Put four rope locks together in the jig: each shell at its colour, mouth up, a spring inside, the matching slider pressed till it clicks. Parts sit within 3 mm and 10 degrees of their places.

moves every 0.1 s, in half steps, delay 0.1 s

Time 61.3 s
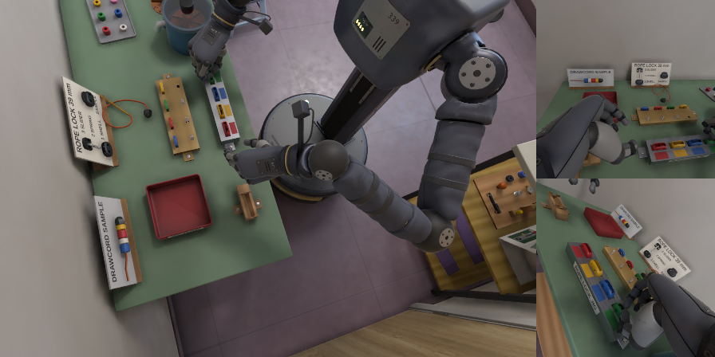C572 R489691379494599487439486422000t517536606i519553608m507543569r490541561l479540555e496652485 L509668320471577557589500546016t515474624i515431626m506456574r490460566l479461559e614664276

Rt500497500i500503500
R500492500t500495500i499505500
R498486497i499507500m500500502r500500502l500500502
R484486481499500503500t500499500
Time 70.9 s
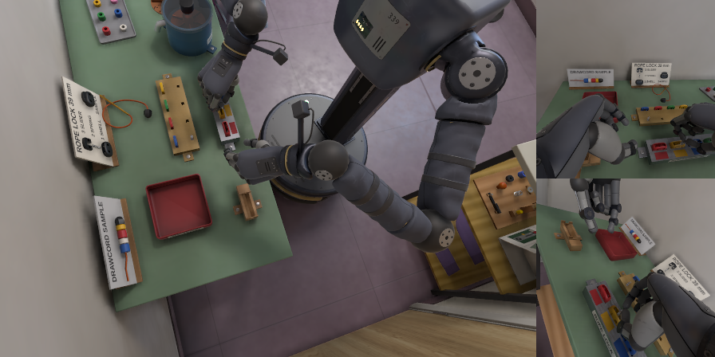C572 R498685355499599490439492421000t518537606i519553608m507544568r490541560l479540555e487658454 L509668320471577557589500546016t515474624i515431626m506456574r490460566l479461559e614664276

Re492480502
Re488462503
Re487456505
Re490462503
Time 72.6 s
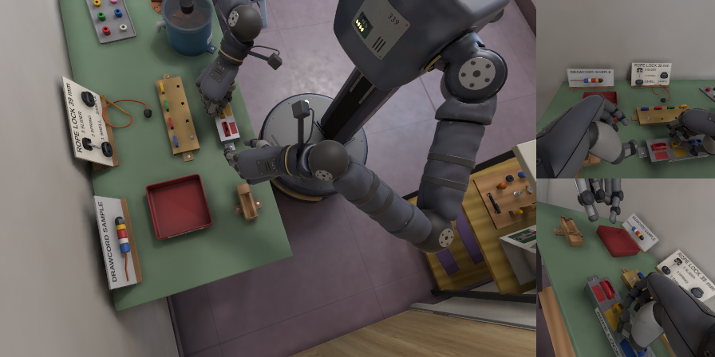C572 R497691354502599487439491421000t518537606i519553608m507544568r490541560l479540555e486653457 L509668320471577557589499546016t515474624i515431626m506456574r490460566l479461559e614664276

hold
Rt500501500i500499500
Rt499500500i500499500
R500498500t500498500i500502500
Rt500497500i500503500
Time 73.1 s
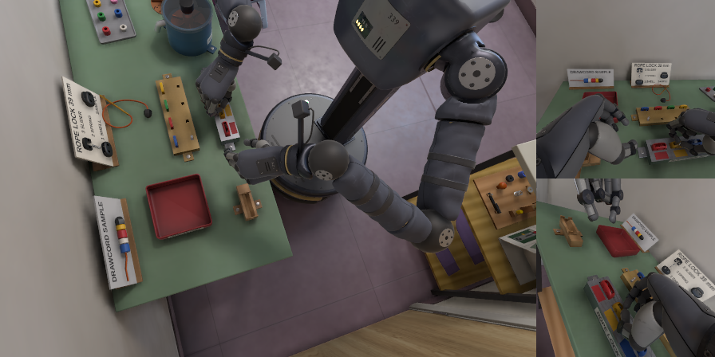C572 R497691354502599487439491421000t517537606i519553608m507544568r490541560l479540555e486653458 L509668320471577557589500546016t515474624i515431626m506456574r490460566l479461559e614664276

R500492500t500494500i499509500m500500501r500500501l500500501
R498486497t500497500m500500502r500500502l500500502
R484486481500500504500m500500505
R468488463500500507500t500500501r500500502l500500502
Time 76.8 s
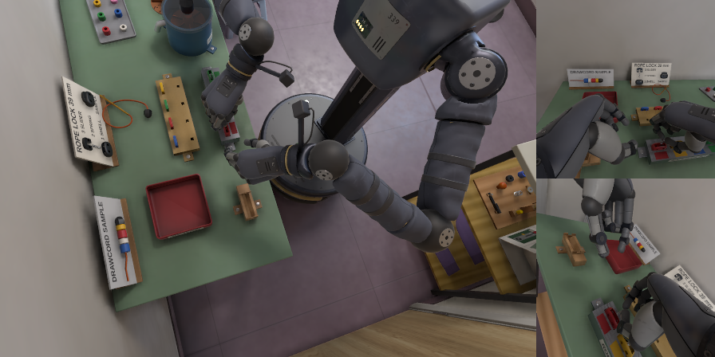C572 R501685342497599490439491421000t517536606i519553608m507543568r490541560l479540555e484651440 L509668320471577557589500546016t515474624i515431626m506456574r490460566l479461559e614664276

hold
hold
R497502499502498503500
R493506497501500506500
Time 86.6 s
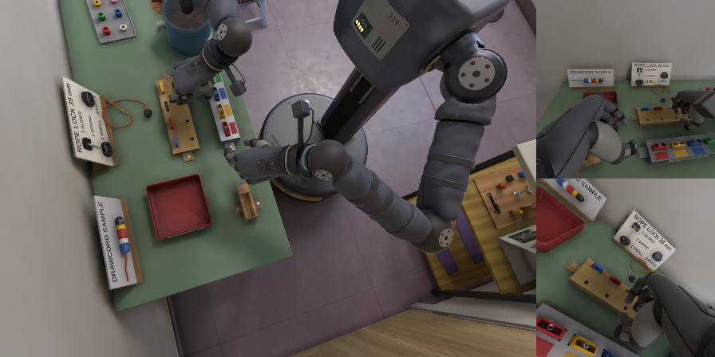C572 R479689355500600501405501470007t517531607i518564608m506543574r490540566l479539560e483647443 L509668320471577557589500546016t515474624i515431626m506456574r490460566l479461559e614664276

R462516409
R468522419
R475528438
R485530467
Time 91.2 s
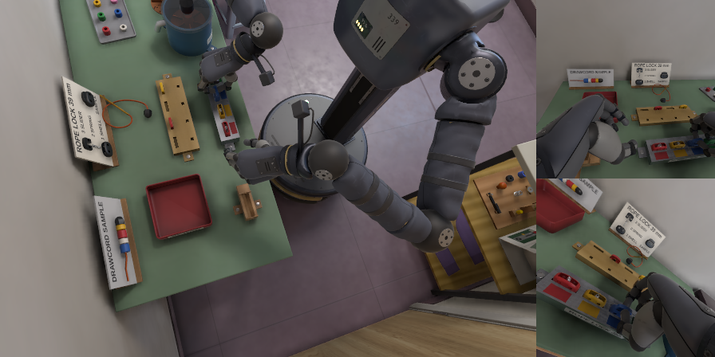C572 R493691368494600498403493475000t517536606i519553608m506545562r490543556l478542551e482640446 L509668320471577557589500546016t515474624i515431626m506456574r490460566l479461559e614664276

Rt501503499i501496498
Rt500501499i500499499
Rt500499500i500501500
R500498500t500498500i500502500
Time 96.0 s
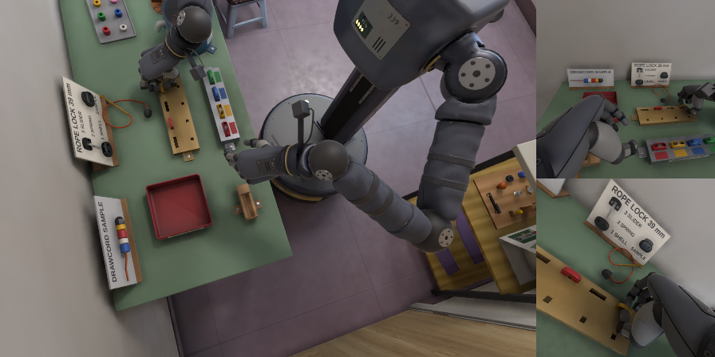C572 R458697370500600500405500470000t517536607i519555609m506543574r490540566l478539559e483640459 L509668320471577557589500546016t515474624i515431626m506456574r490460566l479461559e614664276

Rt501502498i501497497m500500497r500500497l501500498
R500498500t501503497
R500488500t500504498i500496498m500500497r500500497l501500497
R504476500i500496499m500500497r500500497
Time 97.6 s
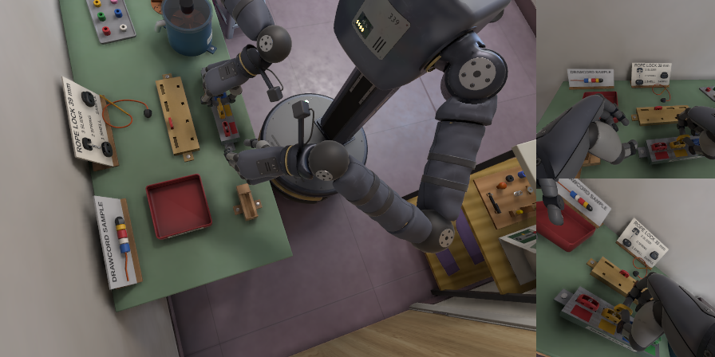C572 R497687356491600498404491474000t518536606i519554608m507545563r490542557l478541551e482634431 L509668320471577557589500546016t515474624i515431626m506456574r490460566l479461559e614664276

hold
hold
R500504500498502501500
R499508498497502502500
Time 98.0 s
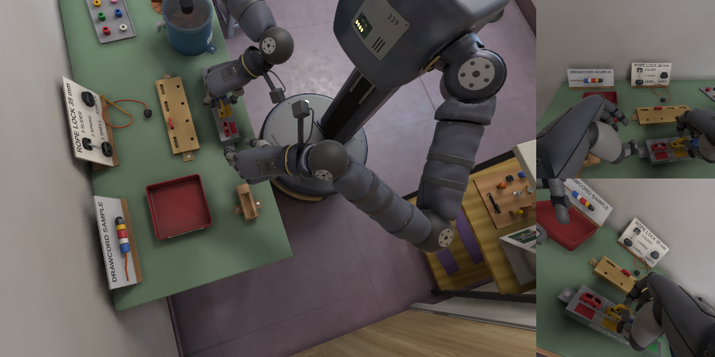C572 R497687356491600499404491474000t518536606i519554608m507545563r490543556l478542550e482633431 L509668320471577557589500546016t515474624i515431626m506456574r490460566l479461559e614664276

R499510498
R500514500
R501516502
R500516500
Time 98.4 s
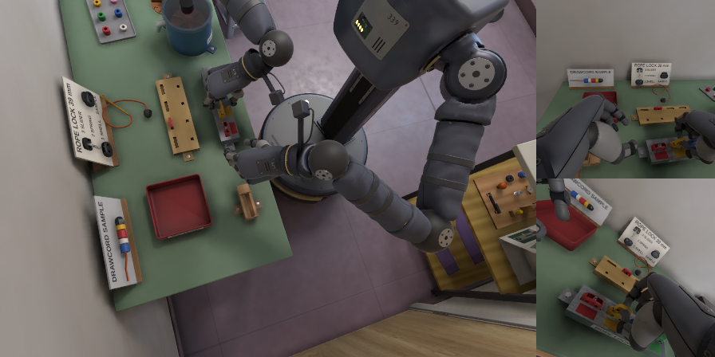C572 R497689355491600497404490475000t518536606i519554608m507545563r490544556l478542550e482634431 L509668320471577557589500546016t515474624i515431626m506456574r490460566l479461559e614664276

hold
R500502500
hold
hold
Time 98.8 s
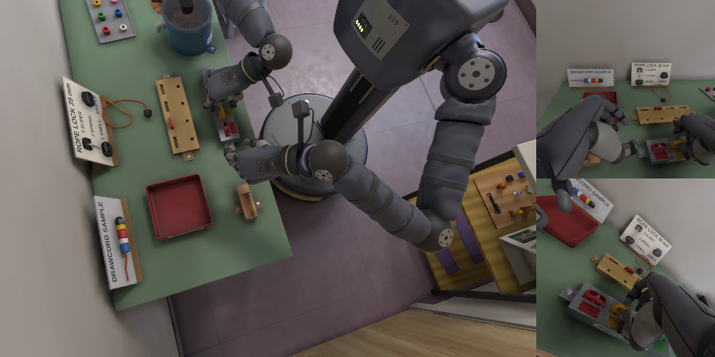C572 R497691355490600497404490475000t518536606i519554608m507545563r490544556l478542550e482635430 L509668320471577557589499546016t515474624i515431626m506456574r490460566l479461559e614664276

Rt500502499i500498499
Rt499500500i500499500
Rt500498500i500502500
R500498500499500498500t500497500i500503500
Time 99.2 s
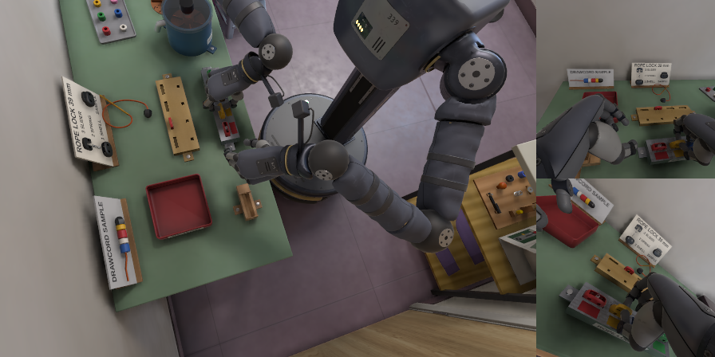C572 R497691355490600497404490475000t517536606i519554609m507545563r490544556l478542550e482635430 L509668320471577557589500546016t515474624i515431626m506456574r490460566l479461559e614664276

R500496500t501496501i500504499
R501494502501498497500t500496500i499506499m500499503r500499502l500499501
R500488500504494488500t500499500m500499506r500496504l501498505
R498482501506492483500r500499504l500499504
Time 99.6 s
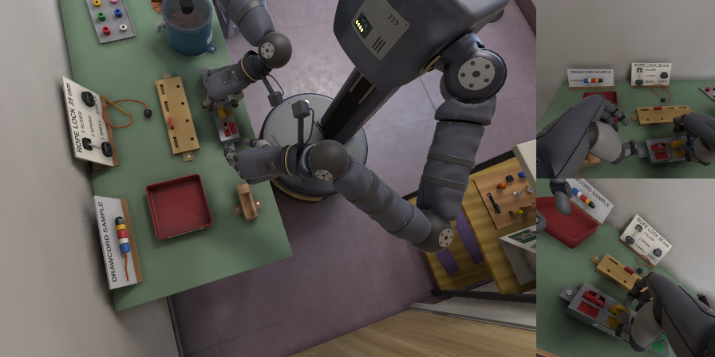C572 R497691355492600497404491474005t518532607i519558608m507545563r490543556l478542551e482635431 L509668320471577557589500546016t515474624i515431626m506456574r490460566l479461559e614664276

R498486501503494489500m500500506r500498504l501499506
Rt500501500m500500505r500500506
Rm500500502l501499504
Rm499500502
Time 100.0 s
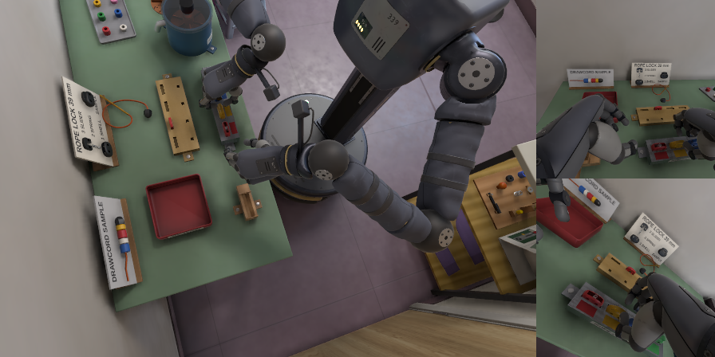C572 R497688356500600499405500470005t517532606i518562608m507544572r490540563l479540558e482633434 L509668320471577557589500546016t515474624i515431626m506456574r490460566l479461559e614664276

Rt500504500i500496500m499499503r500500502
Ri501495500
R500502500502500499500t500504500
R500504500i501495500
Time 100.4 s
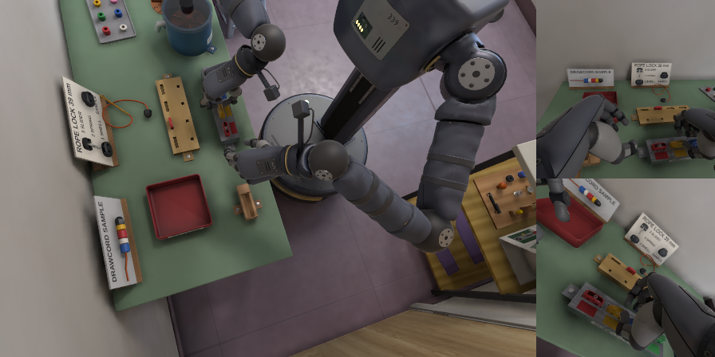C572 R497688355500600499405500470000t517536606i519558608m506543574r490540566l479539559e482633434 L509668320471577557589500546016t515474624i515431626m506456574r490460566l479461559e614664276

R500504500i500495500
R500508500t500501500i500495500
R501514502t500502500i500496500
R501518502t500504500
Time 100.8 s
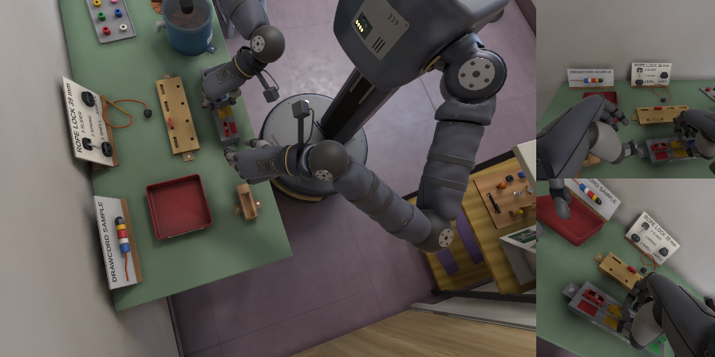C572 R497689355501600500405501470000t517538606i519553608m506543574r490540566l479539559e482634434 L509668320471577557589500546016t515474624i515431626m506456574r490460566l479461559e614664276

R501522502
R501522502t500503501
Rt500503501
hold
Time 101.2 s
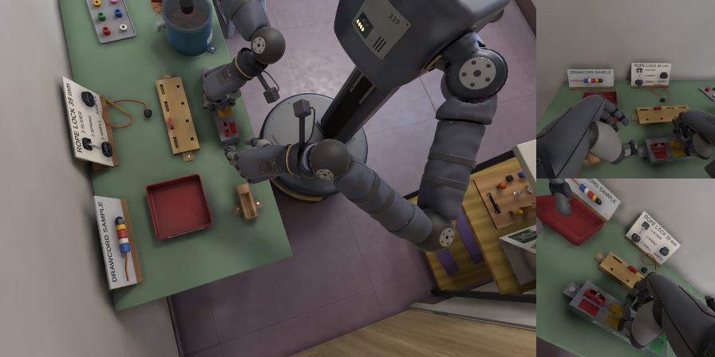C572 R497690355500600499405499470000t517540606i519552607m506543574r490540566l479539559e482634434 L510668321470577557589500546016t515474624i515431626m506456574r490460566l479461559e614664276

hold
R498502501t501498501i500501501m500501500
R490486499t500496501i499503501
R455482487t500494500i499507500
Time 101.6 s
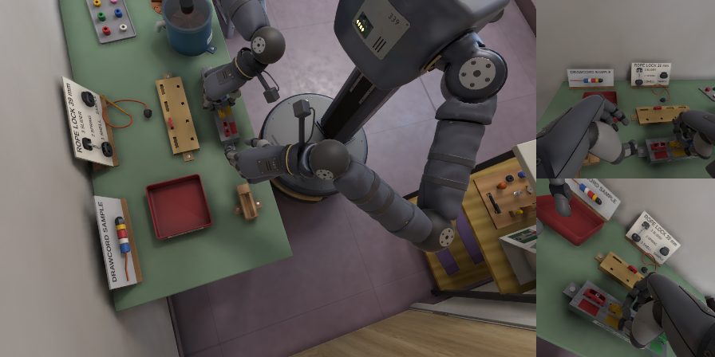C572 R498690355500600499405500470000t517540606i519552607m506543574r490540566l479539559e482634434 L509668320471577557589500546016t515474624i515431626m506456574r490460566l479461559e614664276

R420488476t500493500i499509500
R403502470
R397514469
R405528471
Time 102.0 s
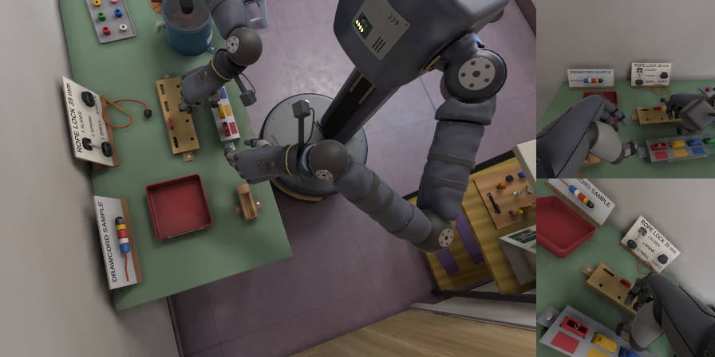C572 R480689350501600500405501470005t517532606i518562608m506544575r490540566l479539559e482633435 L509668320471577557589500546016t515474624i515431626m506456574r490460566l479461559e614664276

R425534475
R457534486499500503500
R485530495
R500520500
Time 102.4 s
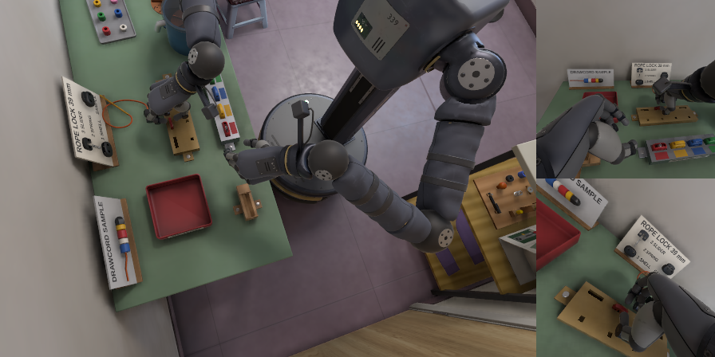C572 R466696346500600501405501470006t518532607i518562608m506544575r490540566l479539559e482636433 L509668320471577557589500546016t515474624i515431626m506456574r490460566l479461559e614664276

hold
R500500500
hold
Rt500504500i500496500
Rt500505500i500495500
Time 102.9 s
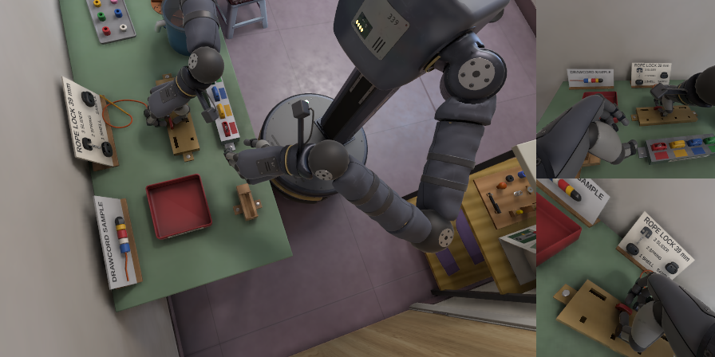C572 R466697346500600500405500470006t518532607i518562608m506544575r490540566l479539559e482637433 L509668320471577557589500546016t515474624i515431626m506456574r490460566l479461559e614664276

Ri500495500
Ri501495500
Ri501495500
Rt500501500i501495500
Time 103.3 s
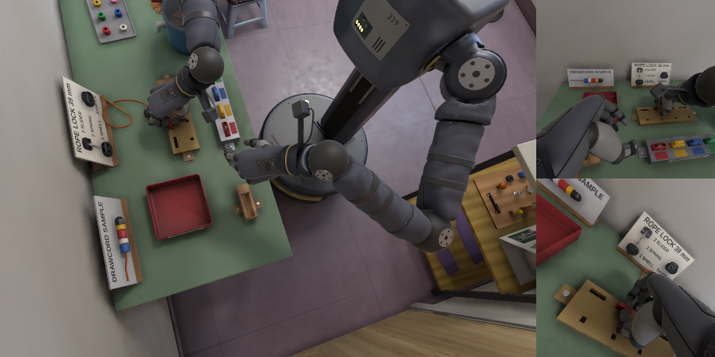C572 R466697346500600500405500470000t518537607i519556608m506544574r490540566l479539559e482637433 L509668320471577557589499546016t515474624i515431626m506456574r490460566l479461559e614664276

Rt500499499i500499499
Rt500502497i500498497m500500497r500500497l500500498
R500498500i500497497
R500486500t501505498i501496498m500500497r500500497l501500497
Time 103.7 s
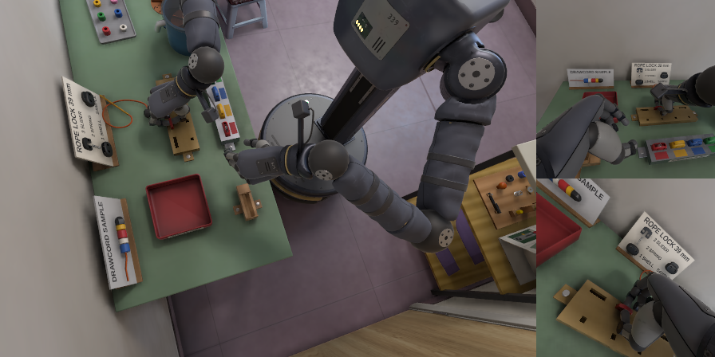C572 R466697346500600500405500470000t517536606i519554607m506544573r490540565l479539558e482637433 L509668320471577557589500546016t515474624i515431626m506456574r490460566l479461559e614664276

R507474500t501504499m500500497r500500497
R532464499499502503500m500500497r500500497l501501498
R559460497498502504500m500500497r500500497l500500498
R585466493497502507500i500496498m500500497r500500497l500500498
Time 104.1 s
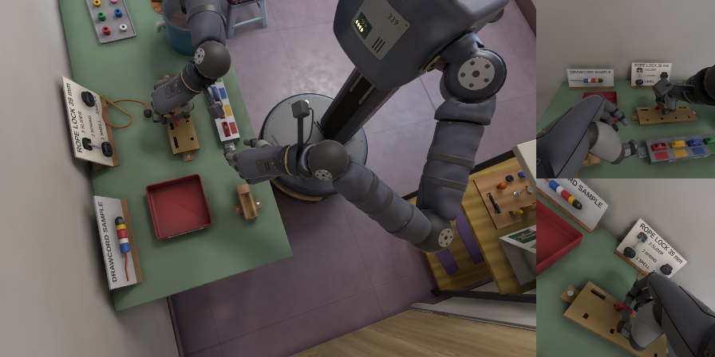C572 R473690345498600499404498471000t518537606i520554607m506544569r490540561l479540555e482633433 L509668320471577557589499546016t515474624i515431626m506456574r490460566l479461559e614664276

R601476493498504508500m500500497l500500498
R606486494499504505500m500500497r500501497l500501498
R601492493499502505500
R574500495500502504500m500500497l500501498
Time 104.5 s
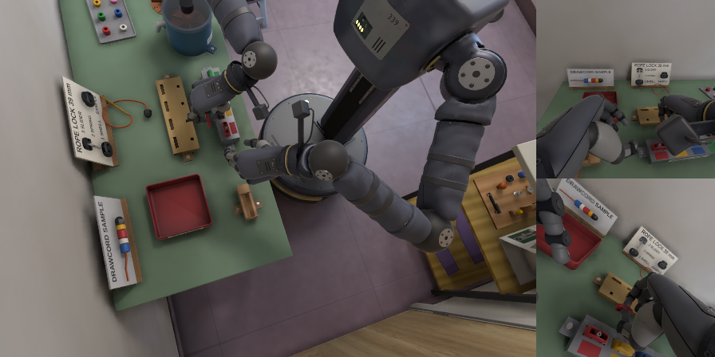C572 R492686344493600497404493473000t518537606i519554607m506544565r490541558l479540553e483632426 L509668320471577557589499546016t515474624i515431626m506456574r490460566l479461559e614664276

R545508497501502502500m500501498r499501499e510498466
R521508499500500500500e503492486
hold
Rr500502499l500501500
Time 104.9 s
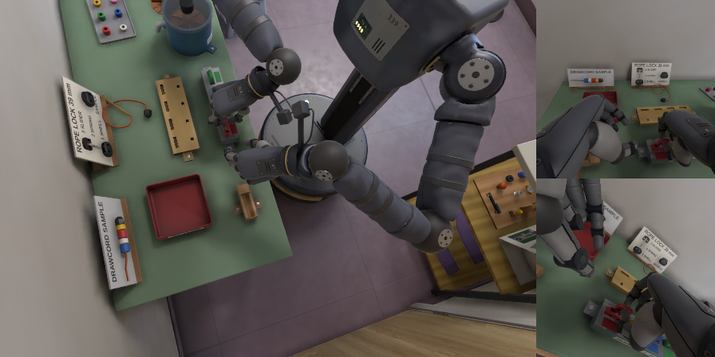C572 R501687343491600497404491474000t518537606i519554607m506545563r490542557l478541551e485632418 L509668320471577557589499546016t515474624i515431626m506456574r490460566l479461559e614664275

hold
hold
R502502499
R502506499500498500500
R500510500
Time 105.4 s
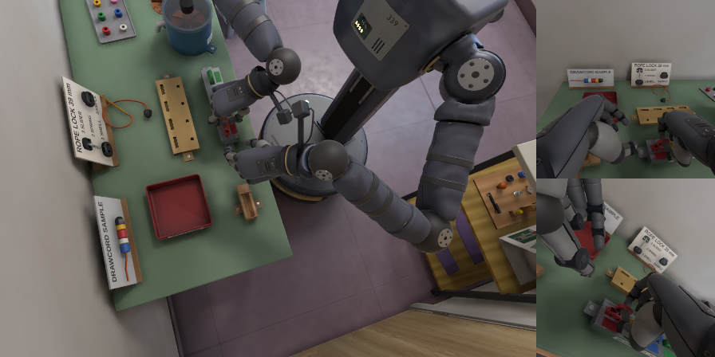C572 R501687343492600497404491474000t518537606i519554607m506545563r490543556l478542551e485632418 L509668320471577557589500546016t515474624i515431626m506456574r490460566l479461559e614665275

R500512500
R499514498
R500516500
hold
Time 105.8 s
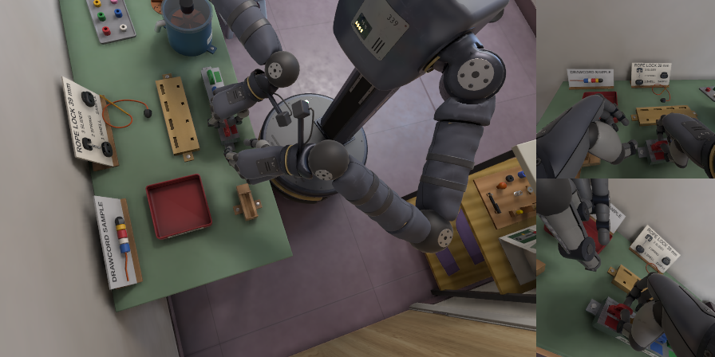C572 R501691343491600497404491473000t518537606i519554607m506545563r490543556l478542551e485634418 L509668320471577557589500546016t515474624i515431626m506456574r490460566l479461559e614665275

R500502500498500501500
R500500500
hold
hold
Ri501497499
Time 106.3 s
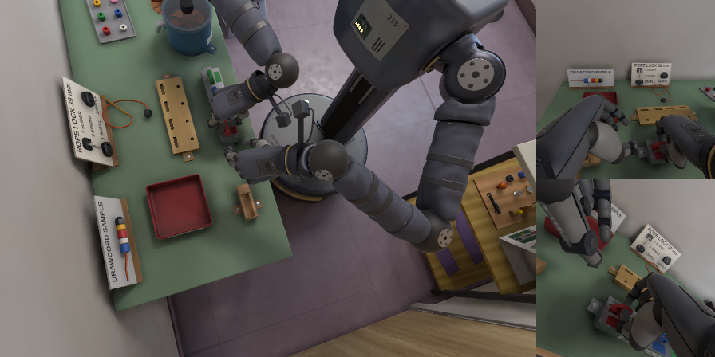C572 R501691343491600496404490473000t518537606i519554607m506545563r490543556l478542551e485634418 L509668320471577557589500546016t515474624i515431626m506456574r490460566l479461559e614665275

R500498500500498500500t500501500i500499500
Rt500499500i500501500
R500496500502500499500t500498500i499502500
R500488500504498491500t500496501i499503499
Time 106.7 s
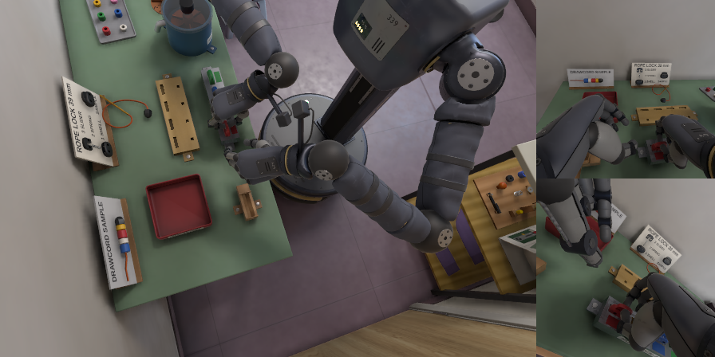C572 R501691343491600496404490472000t518536606i519555608m506545563r490543556l478542551e485634419 L509668320471577557589500546016t515474624i515431626m506456574r490460566l479461559e614665275

R498480501506496483500t500496500i499504499
R498484501505496485500t500498500i499504500m500499502r500499502l500499501
Rm500499506r500498503l501498503
R500498500500500500500i500502500m500498507r500498507l501498506
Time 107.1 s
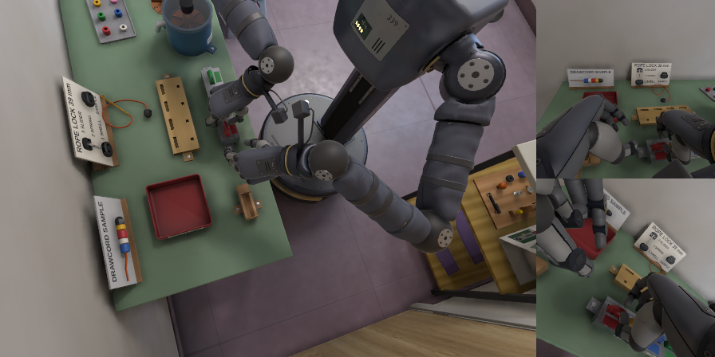C572 R501688343500600500405500470005t518532606i518559607m506545563r490543556l478542551e484632421 L509668320471577557589500546016t515474624i515431626m506456574r490460566l479461559e614665275

Ri500501500m500499507r500500504l500500504
Rt500504500i501496500m500500506r500499506l500499505
R500502500t500505500
R500504500i500495500
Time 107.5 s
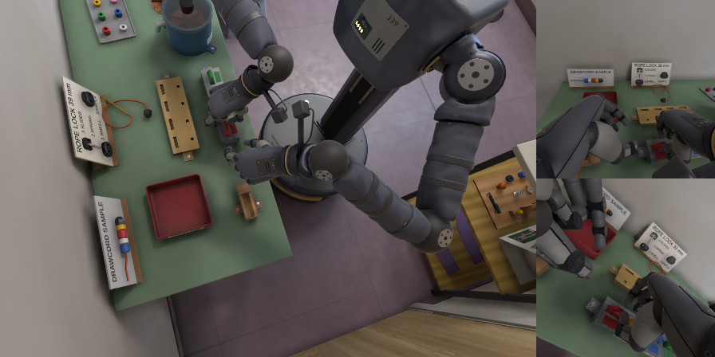C572 R501688343500600500405500470003t518533606i518560608m506543572r490541563l478540557e484632421 L509668320471577557589500546016t515474624i515431626m506456574r490460566l479461559e614665275

Ri500495500l501500501
R502504499i500495500r500500501
R503508501t500501500i501495500
R501514502t500502500
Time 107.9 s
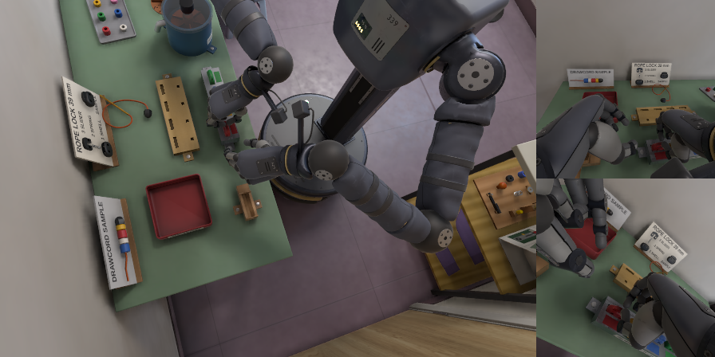C572 R501689343500600500405500470000t518538606i519554608m506543574r490540566l479539560e484632420 L509668320471577557589500546016t515474624i515431626m506456574r490460566l479461559e614665275

R498518501t500504500
R498522501
R501522502
R501520502t500503501
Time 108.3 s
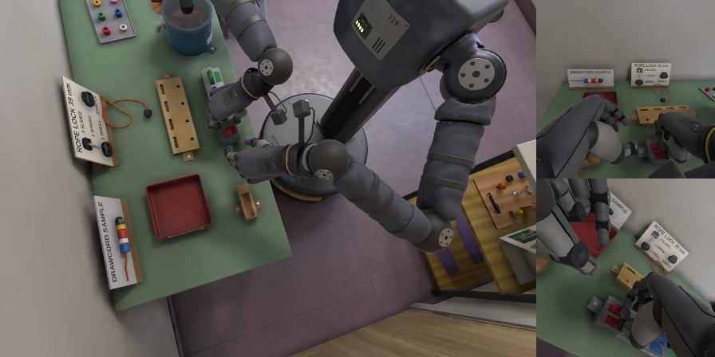C572 R501690343499600499405499470000t517540606i520551607m506543574r490540566l479539560e484633421 L509668321470577557589500546016t515474624i515431626m506456574r490460566l479461559e614664275

hold
hold
R499502503t500495501i498508501
R497482507t500485502i497518501
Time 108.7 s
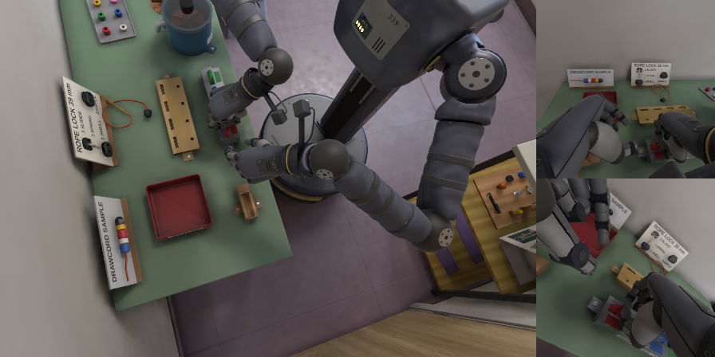C572 R501690343499600499405499470000t517540605i520552607m506543574r490540566l479539560e484633421 L509668321470577557589500546016t515474624i515431626m506456574r490460566l479461559e614665275

R479458527t499480500i497521500
R461442551t499487500i498513500
R451442569t499493500
R445448575t500498500i500501500
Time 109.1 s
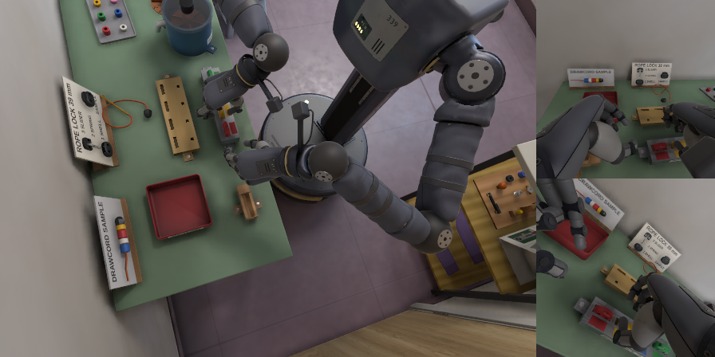C572 R497683349500600500405500470020t517523606i517572607m506543574r490540566l479539560e483629428 L509668320471576557589499546016t515474624i515431626m506456574r490460566l479461559e614665275

R444454573
R448456569
R462464553
R476476533
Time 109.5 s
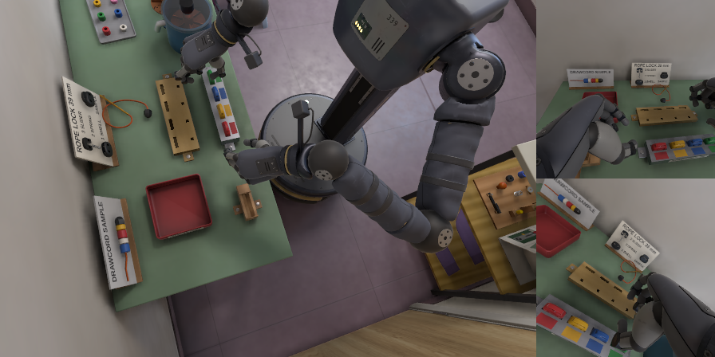C572 R484671367500600500405500470022t517521606i517573607m506543574r490540566l479539560e482623453 L509668320471577557589499546016t515474624i515431626m506456574r490460566l479461559e614665275

R489488513
R497498502
R500500500
hold
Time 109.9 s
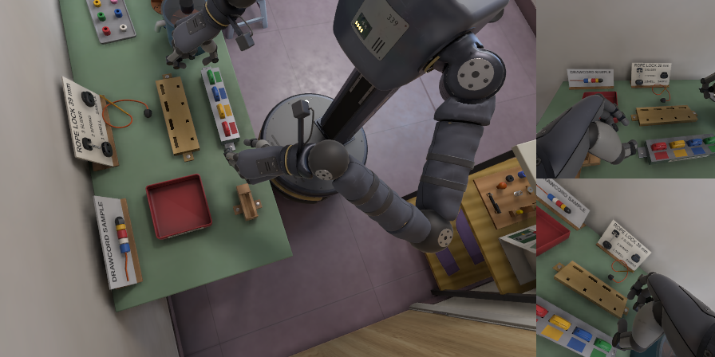C572 R482669369500600500405500470022t517521606i517573607m506543574r490540566l479539560e483622455 L509668320471577557589499546016t515474624i515431626m506456574r490460566l479461559e614665275

hold
hold
hold
hold
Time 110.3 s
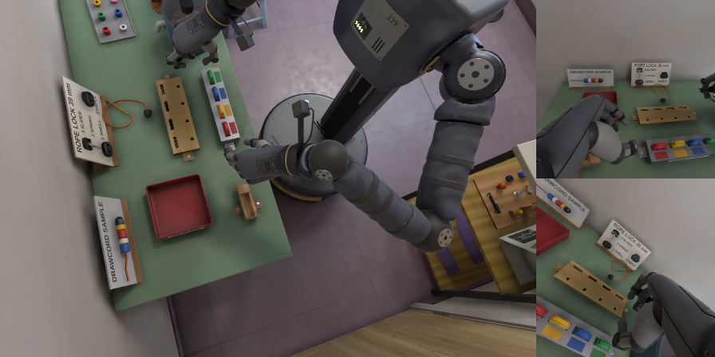C572 R482668370500600500405500470022t517521606i517573607m506543574r490540566l479539560e483622455 L509668320471577557589500546016t515474624i515431626m506456574r490460566l479461559e614665275

hold
hold
hold
hold
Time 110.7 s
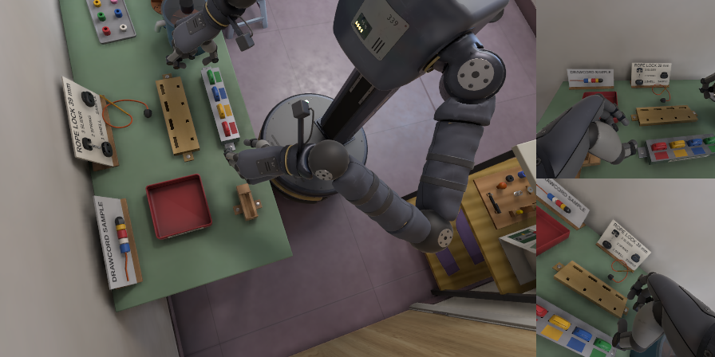C572 R482669370500600500405500470022t517521606i517573607m506543574r490540566l479539560e483622455 L509668320471577557589500546016t515474624i515431626m506456574r490460566l479461559e614665275

hold
hold
hold
hold
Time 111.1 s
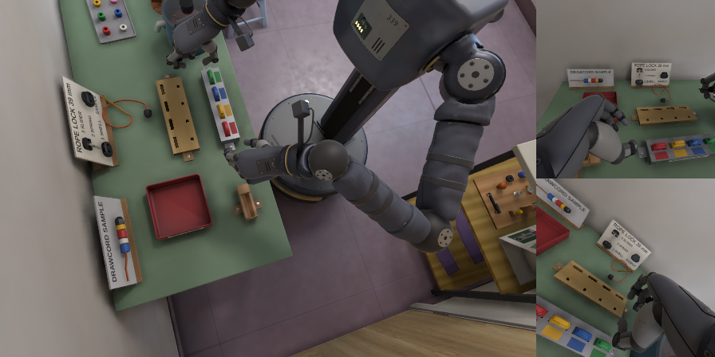C572 R482669370500600500405500470022t517521606i517573607m506543574r490540566l479539560e483622455 L509668320471577557589500546016t515474624i515431626m506456574r490460566l479461559e614665275

done
